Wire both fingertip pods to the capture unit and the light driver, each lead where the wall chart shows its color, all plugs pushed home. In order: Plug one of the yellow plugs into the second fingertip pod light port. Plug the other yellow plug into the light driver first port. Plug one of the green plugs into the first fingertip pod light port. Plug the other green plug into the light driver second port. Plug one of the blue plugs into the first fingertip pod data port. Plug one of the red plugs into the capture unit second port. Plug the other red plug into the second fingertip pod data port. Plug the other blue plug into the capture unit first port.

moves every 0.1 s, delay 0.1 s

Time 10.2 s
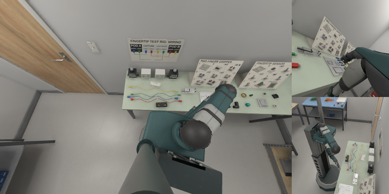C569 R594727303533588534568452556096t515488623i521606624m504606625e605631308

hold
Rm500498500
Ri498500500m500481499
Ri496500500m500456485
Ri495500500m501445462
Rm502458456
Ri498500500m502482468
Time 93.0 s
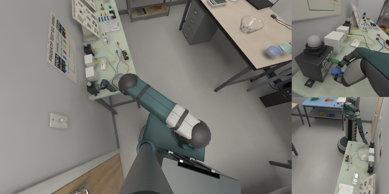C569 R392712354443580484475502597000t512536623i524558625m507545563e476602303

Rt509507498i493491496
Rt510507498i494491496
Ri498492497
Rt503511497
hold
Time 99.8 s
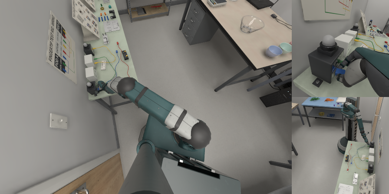C569 R386711350445582485466494594001t508540621i515567626m507545563e473604300

hold
hold
R497500490
R499500489
R497502490
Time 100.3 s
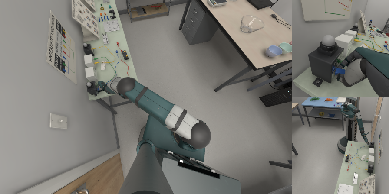C569 R387711350445582485466494594000t509542621i515568626m507545563e474603300

R495503492t509522490i507462483
R494501493
R493499494
R493498493
R494498491
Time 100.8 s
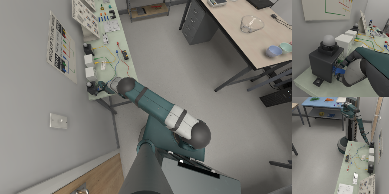C569 R386711350445582485466494594001t509541621i514568626m507545563e473604300

R495499490
R495501491500499501500
hold
hold
R498500495500499499500
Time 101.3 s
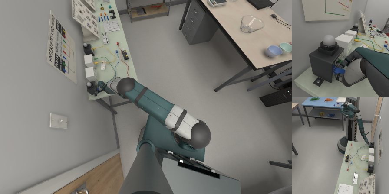C569 R386711350444582485466494594001t510540621i514568626m507545563e473604300

R502500497500499498500
R503500498501499498500
R503499498
R502499498
Rt504525488i507464484
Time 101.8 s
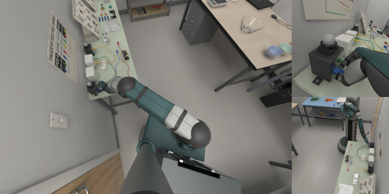C569 R388712351446583486465493593002t514539622i515567626m507545563e474603301

R500499496499500500500
R498499495499500501500
R498499495
R498499495
R498499495
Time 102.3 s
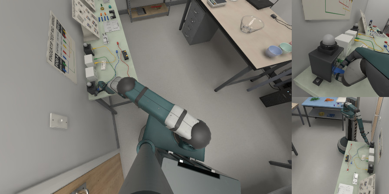C569 R387712350445582485465494594002t513539622i515567626m507545563e474603300

hold
Rt503519492i505472490
R500499496t501507498i502490498
R502497497501499500500t500499500i500501500
R505491498502499500500t500497500i500503500
R510484498505498501500t500494500i500503499
R518480498511496503500t501485502i500506499m500499505
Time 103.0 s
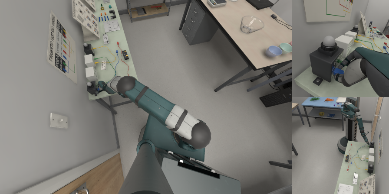C569 R389708350445583487464490593007t512536622i515571626m507545563e475599301

R524479498516494504500t502486502i500504499m500498507
R529481496522493504500t502489502i500501500m500498507
R531483495525493504500m500500506
R532486494527493502500t501497500i501498500m500500505
R533489494528494499500
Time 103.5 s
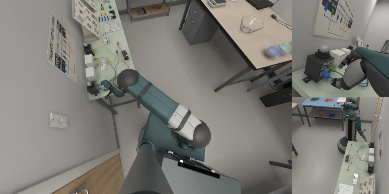C569 R404698349440579513455453576022t514522625i515574626m507543572e478590302

R534490494528495497500i500499500
R534491494528496494500
R535493494527496491500
R535494494526497488500
R535494494524498484500
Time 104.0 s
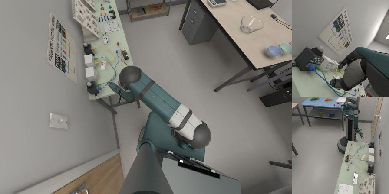C569 R423693347448571547442430542022t515521624i515573626m507543574e480588305

R535495494522498481500
R534495495519498479500
R534496496517497477500
R532496496514497475500
R531497496511496474500
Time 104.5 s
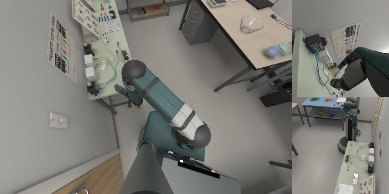C569 R442691345473567569416449516022t515521624i515573626m507543574e484579305

R530497497507495473500
R528497498505495473500
R524497498503494476500
R519498498501495480500
R514499499499496485500
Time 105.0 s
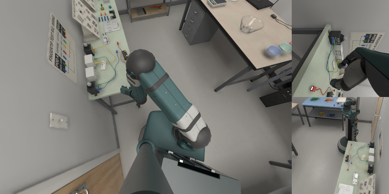C569 R456689344496567574401490503022t515521624i515573626m507543574e491566303

R510499500499497489500
R506500500
hold
hold
hold
hold
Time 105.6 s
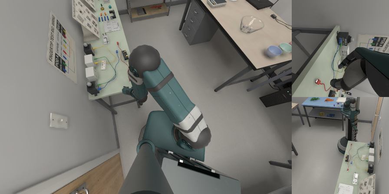C569 R459689344500568573400500501022t515521624i515573626m507543574e493563302

hold
B508500504
B521500511
B535501518
B547501524
B556501527
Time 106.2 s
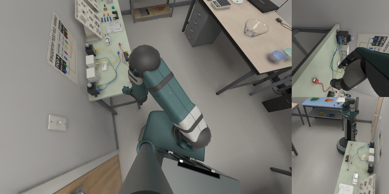C569 R459689344500568573400499501022t515521624i515573626m507543574e493563303

R499500500 B560502530
B560502531
R499500499500500499500 B557501528
B549501524
R501499500500500500500 B538501520
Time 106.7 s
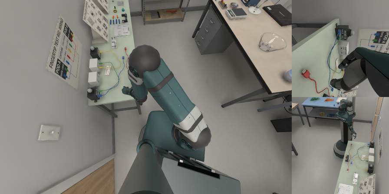C569 R458689343500568573400500501022t515521624i515573626m507543574e493563301

B524500512
R500499498
hold
hold
hold
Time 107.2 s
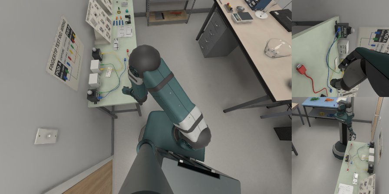C569 R459689344500568573400500501022t515521624i515573626m507543574e493562303

hold
hold
hold
R500505495500499500500
R499512491500498500500
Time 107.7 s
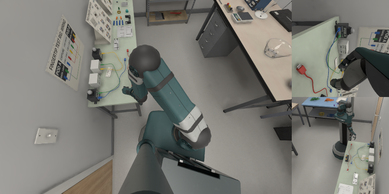C569 R459690343500568573400500500022t515521624i515573626m507543574e493563302

R498520487500497500500
R498526485500497500500
R499530488
R499530493500498500500
R499525498500499500500
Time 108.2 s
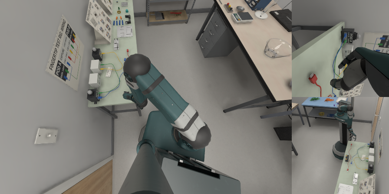C569 R458703337497568573400500496022t515521624i515573626m507543574e486576305

R499517501
R500509501
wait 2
R500500500500500500500
R501500500
R508500500500501500500
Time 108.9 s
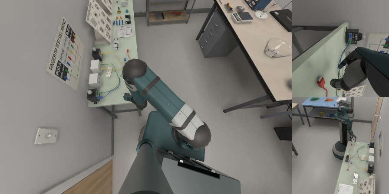C569 R457708338497568573400500496022t515521624i515573626m507543574e484581306

R515499501500503500500
R518499501500504500500
R517500501500503500500
R511501501500502500500
R504500501
